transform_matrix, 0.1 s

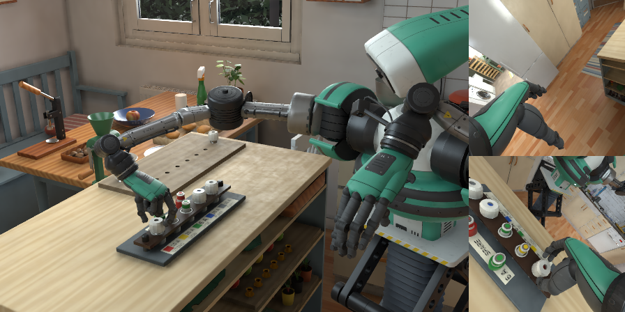R 463 -439 80, 0 0 -100, -61 79 0, 43, tips 15 18 124, 24 75 125, 6 76 125, -10 42 60, -22 40 55. L 443 171 298, 0 0 -100, -100 0 0, 96, tips 15 12 123, 21 -106 124, 4 -106 125, -13 -107 122, -28 -104 102. Base. Camera 1086 639 747, -59 -72 -38, -77 64 -2
right matrix: -0.793 -0.609 0.004 0.463 -0.609 0.793 0.001 -0.439 -0.004 -0.002 -1.000 0.080; gripper: 0.043; thumb: 0.015 0.018 0.124; index: 0.024 0.075 0.125; middle: 0.006 0.076 0.125; ring: -0.010 0.042 0.060; little: -0.022 0.040 0.055
left matrix: 0.001 -1.000 0.000 0.443 -1.000 -0.001 0.000 0.171 0.000 0.000 -1.000 0.298; gripper: 0.096; thumb: 0.015 0.012 0.123; index: 0.021 -0.106 0.124; middle: 0.004 -0.106 0.125; ring: -0.013 -0.107 0.122; little: -0.028 -0.104 0.102
base: 0.000 0.000 0.000

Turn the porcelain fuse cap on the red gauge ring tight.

right matrix: -0.422 -0.906 -0.001 0.463 -0.906 0.422 -0.005 -0.440 0.005 -0.001 -1.000 0.081; thumb: 0.015 0.017 0.124; ring: -0.010 0.042 0.064; little: -0.022 0.040 0.057
left matrix: 0.000 -1.000 0.000 0.443 -1.000 0.000 0.000 0.171 0.000 0.000 -1.000 0.298
